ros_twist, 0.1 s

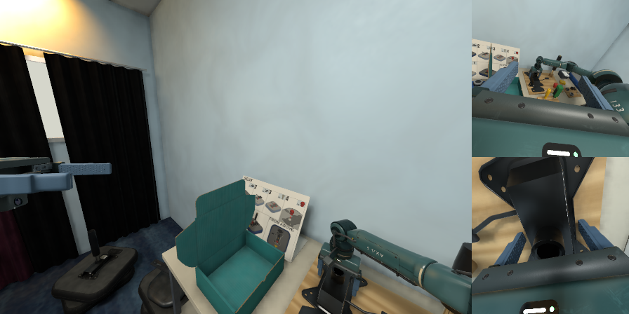R 543 -409 46, -2 -1 -100, 75 67 -2, 96. L 377 207 531, 25 -97 -7, -96 -25 15, 110. Base. Head -5 13. Camera 122 -8 613, 97 -8 -23, -9 -100 0

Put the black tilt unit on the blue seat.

right_twist: {linear: {x: 0.008, y: -0.004, z: -0.037}, angular: {x: 0.00, y: 0.00, z: 0.00}}
right_gripper: {position: 0.096}
left_twist: {linear: {x: 0.000, y: 0.000, z: 0.000}, angular: {x: 0.00, y: 0.00, z: 0.00}}
left_gripper: {position: 0.110}
cmd_vel: {linear: {x: 0.000, y: 0.000}, angular: {z: 0.00}}
head: {pan: 0.00, tilt: 0.00}
